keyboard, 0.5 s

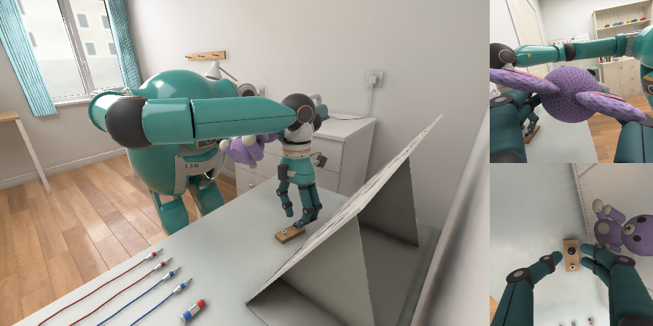R 103 333 444, 3 100 -7, 53 -7 -85, 27, tips 0 -22 146, 12 21 147, -12 22 147. L 57 186 662, -72 -12 -68, -69 23 69, 81, tips 0 49 145, 12 -49 147, -12 -49 146. Base. Camera 380, -2 40 91, 100 5 0

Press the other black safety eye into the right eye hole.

R> f15 x21 thumb 0 9 0 index 0 -9 0 middle 0 -7 0 L> x15
